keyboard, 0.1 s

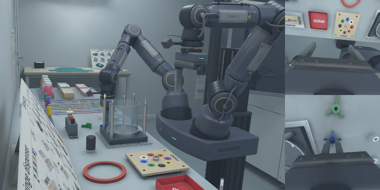R -155 404 1326, 0 100 0, -38 0 92, 17. L 146 150 848, 0 100 0, -39 0 92, 110. Base. Camera 432, 1 19 98, 100 -5 0

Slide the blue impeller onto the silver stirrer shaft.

R> r5 x17
